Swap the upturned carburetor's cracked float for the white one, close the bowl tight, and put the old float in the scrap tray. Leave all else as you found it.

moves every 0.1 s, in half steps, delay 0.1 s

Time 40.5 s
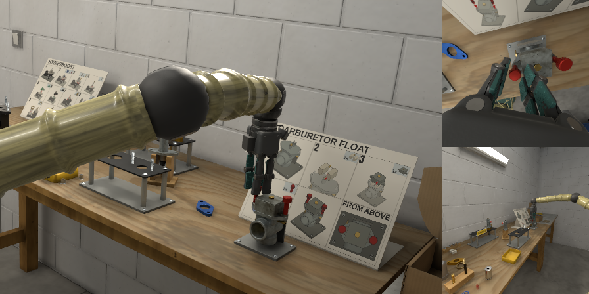C516 R536612557500600500531500405030e487543448

R500498500500602500500
R500498500500604500500e487476509
R500498500500608500500
R499500502500608500500e484474512
R498498501500606500500
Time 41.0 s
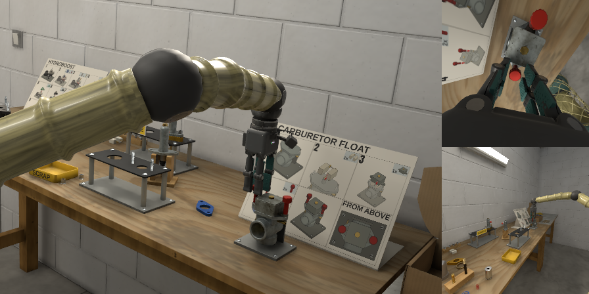C516 R536612558500600500429500430030e483534452

R498498499500606500500
R498498499500606500500e481472516
R500498500500608500500
R500500500501608502500
R499498502502606501500e478472521
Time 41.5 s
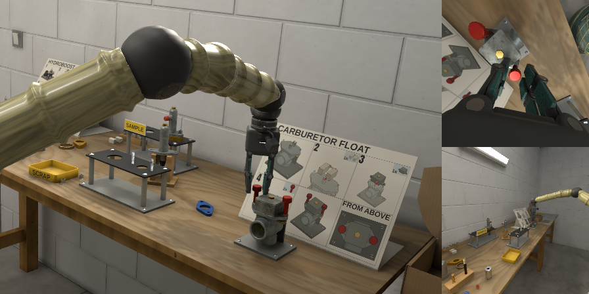C516 R536612557500600500401500514030e478528456

R498498501500606500500
R498500499500606500500e474472526
R500498500500606500500
R500500500499608502500
R499498502499608502500e472476534
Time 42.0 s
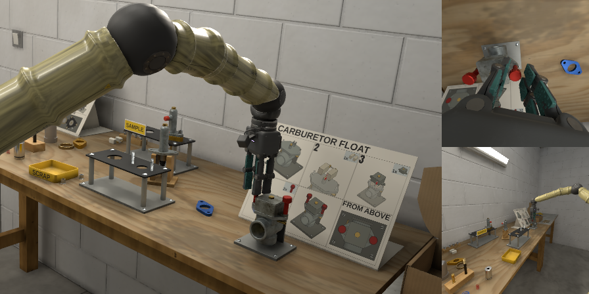C516 R536612557500600500460500592030e471520462

R499500502500606500500
R500498500500606500500
R498498499500606500500e467478537
R498498499500606500500
R500500500500606500500
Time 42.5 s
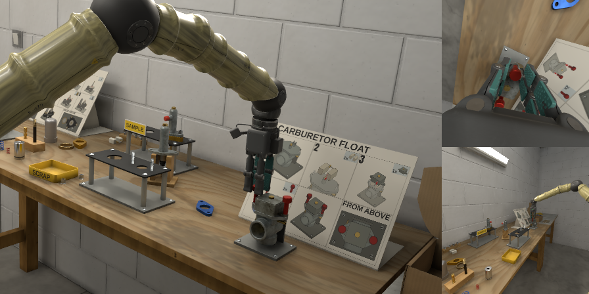C516 R536612557500600500566500575030e460512474

R499500502500606500500e465486542
R498500501500606500500
R500500500500608500500
R500498500500608500500e462492548
R498498501500606500500
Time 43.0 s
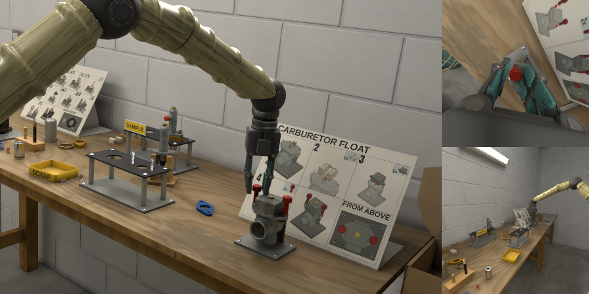C516 R536612558500600500600500492030e452509485

R498500499500604500500
R500500500500574500500
R500500500500530500500
hold
R501500498500500500479
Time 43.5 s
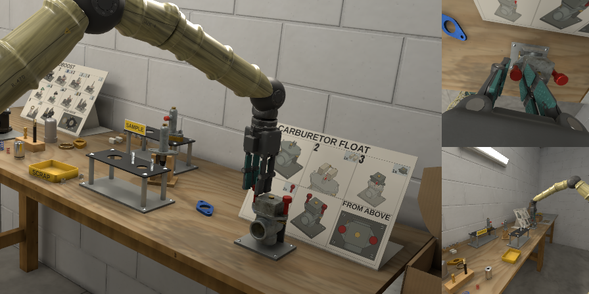C516 R536612558500600500568500427030e444509495

hold
hold
hold
R498500499500498500500
R498500499500466500500e514500479
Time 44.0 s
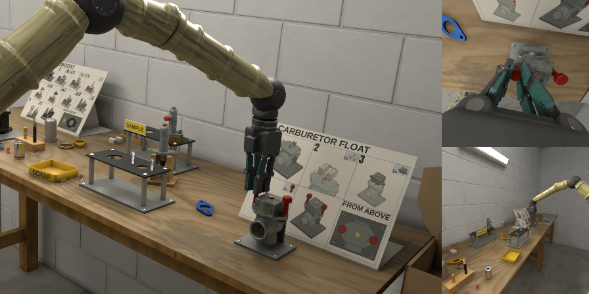C516 R536612558500600500568500427018e444509495

R498500499498424499500
R498500499500400500500e539500450
R498500499500392500500
R498500499500392500500
R498500499500392500500e542512447
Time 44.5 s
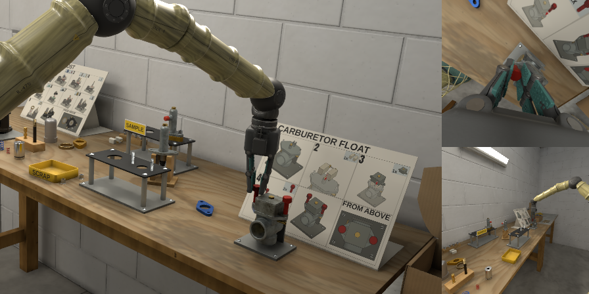C516 R536612558500600500600500497018e453509483

R498500499500392500500
R498500499500392500500
R498500499500392500500e540520453
R498500499500392500500
R498500499500392500500
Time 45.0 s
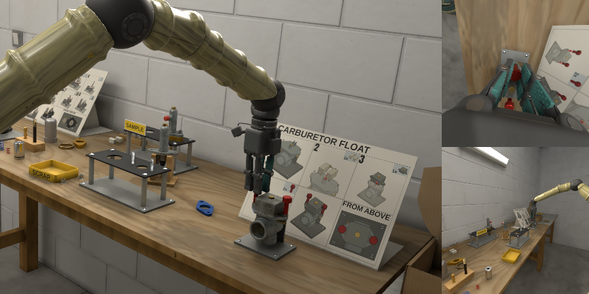C516 R536612558500600500555500584018e463514471

R498500499500392500500e538526461
R498500499500394500500
R498500499500394500500e535530464
R498500499500392500500
R498500499500392500500
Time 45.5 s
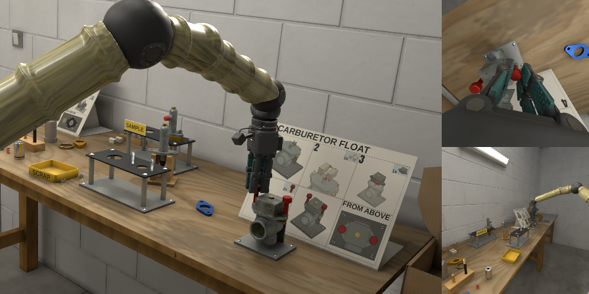C516 R536612558501600500466500594018e471519463

R498500499500394500500e530532473
R498500499498394499500
R498500499500392500500e525532478
R498500499500392500500
R498500499500394500500e522532479
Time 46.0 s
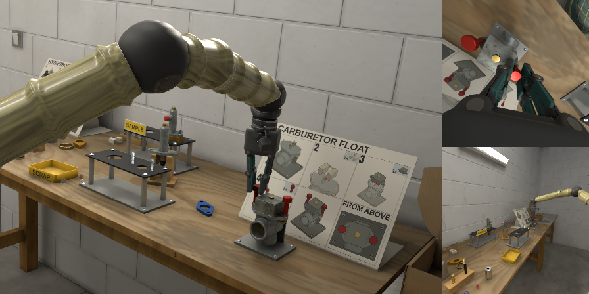C516 R536612558500600500402500520018e478528456

R498500499500394500500
R498500499501392498500e519528483
R498500499501394498500
R498500499501394498500e518530486
R498500499501392498500
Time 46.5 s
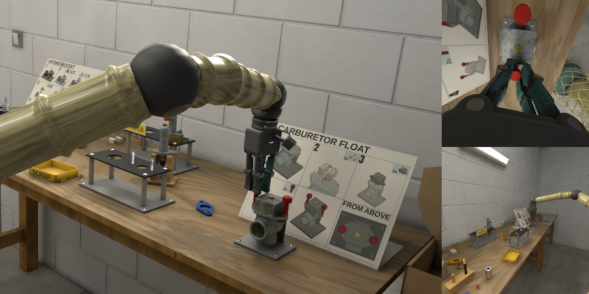C516 R536612558500600500432500427018e483535451

R498500499500394500500e516528488
R498500499501398498500
R498500499501398498500e513526489
R498500499500398500500
R498500499500398500500
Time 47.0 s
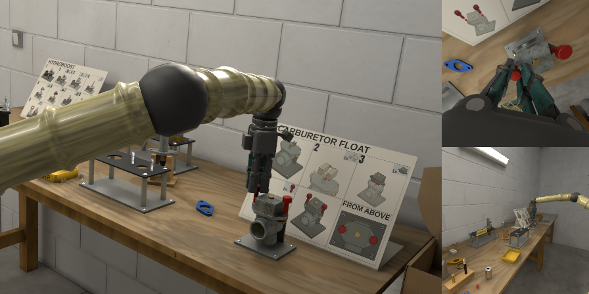C516 R536612558500600500526500403018e487543448

R498500499500398500500e510522492
R498498499500418500500
R500492500500458500500
R500486500
R498486499
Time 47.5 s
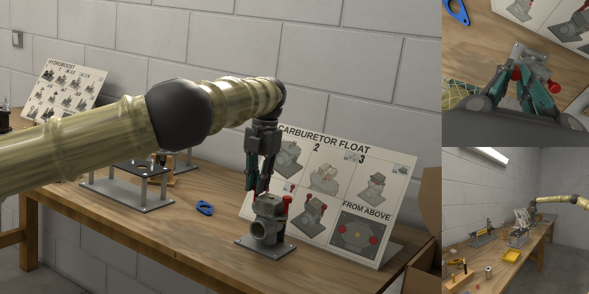C516 R536612558500600500586500448018e489547447

R499490502
hold
hold
R498500499
hold
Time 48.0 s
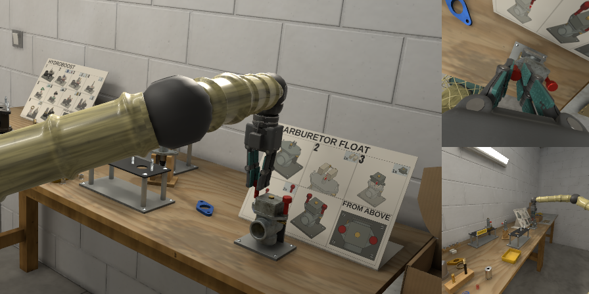C516 R536609558500600500586500448018e489546447

R496496499500502500500
R492490498500508500500
R483488493500528500500e497490489
R472494490500560500500e495482482
R464504488500586500500e481454484
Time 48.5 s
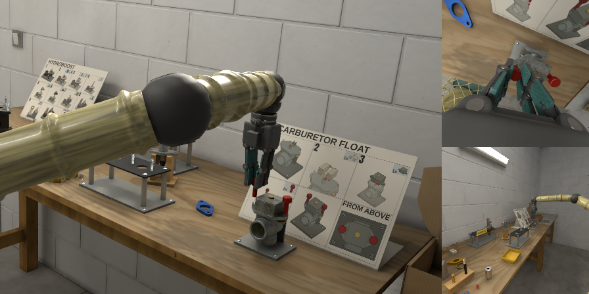C516 R534608557500600500580500440018e488545446

R460510489499598502500e456410502
R458514488499602502500e433380525
R460512487500604500500e416372541
R465514484500604500500e427402538
R467518485500604500500
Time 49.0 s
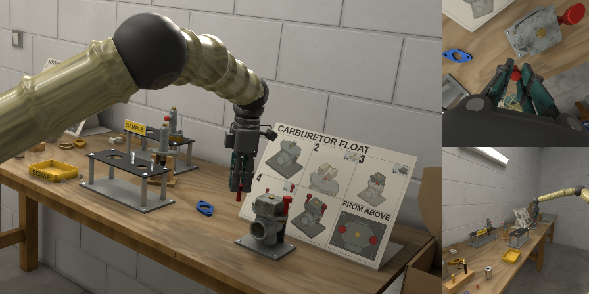C516 R524612553500600500501500400018e475520449

R467524485499604502500
R466526487499606502500
R465528490500608500500
R467530491500608500500
R472534490499608502500
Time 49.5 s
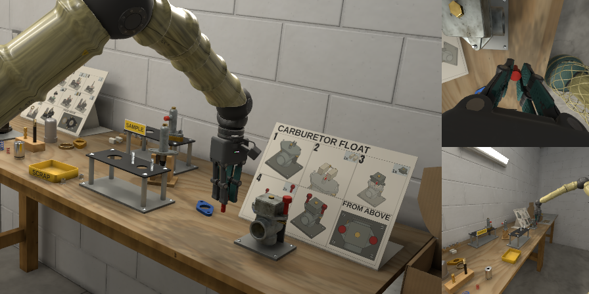C516 R514619549500600500410500456018e457503460

R476538489499608502500
R479538492500608500500
R485538496500604500500
R488538497500590500500
R494536498500556500500
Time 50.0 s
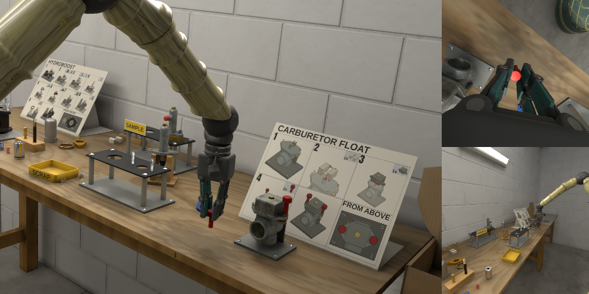C516 R508629547500600500411500545018e446498474

R498530499500524500500
R499520498500508500500
R500510500
hold
hold
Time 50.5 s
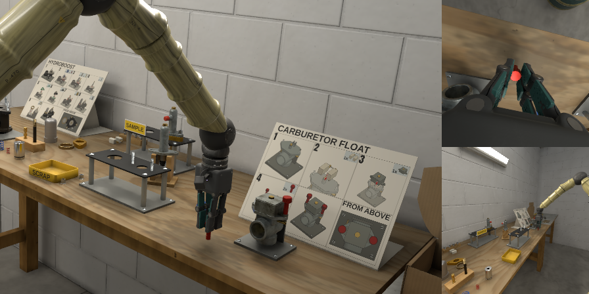C516 R508636546500600500426500568018e444500481

hold
R498506499
R498512499
R500516500
R500512500
R500508500
